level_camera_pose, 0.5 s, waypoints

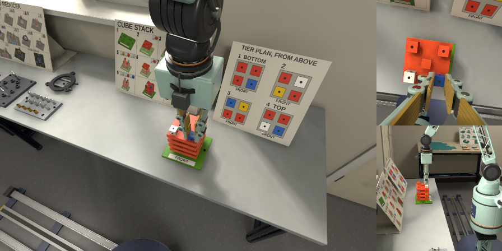R -7 461 309, 0 100 0, 93 0 -38, 21. Camera 619, -3 81 59, 100 4 0
R498615327500600500593500462021

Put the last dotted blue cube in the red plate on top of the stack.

R498615327500600500593500462034
